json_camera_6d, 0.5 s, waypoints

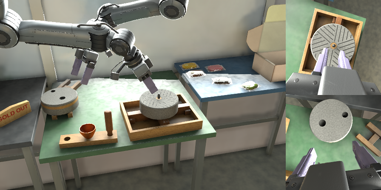R -264 -76 1124, -37 90 22, -56 -41 72, 94. L 32 -30 987, 47 68 57, 31 48 -82, 30. Base. Camera 1346, -2 -86 -51
{"right": {"position": [-0.264, -0.076, 1.124], "rotation": [-0.739, -0.143, -0.659, -0.561, -0.411, 0.718], "gripper": 0.094}, "left": {"position": [0.032, -0.030, 0.987], "rotation": [0.827, -0.562, -0.016, 0.308, 0.478, -0.823], "gripper": 0.030}, "base": [0.000, 0.000, 0.000]}

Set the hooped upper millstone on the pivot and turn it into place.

{"right": {"position": [-0.263, -0.067, 1.129], "rotation": [-0.751, -0.153, -0.642, -0.539, -0.419, 0.731], "gripper": 0.094}, "left": {"position": [-0.084, -0.023, 0.960], "rotation": [0.791, -0.607, 0.075, 0.423, 0.453, -0.785], "gripper": 0.064}, "base": [0.000, 0.000, 0.000]}
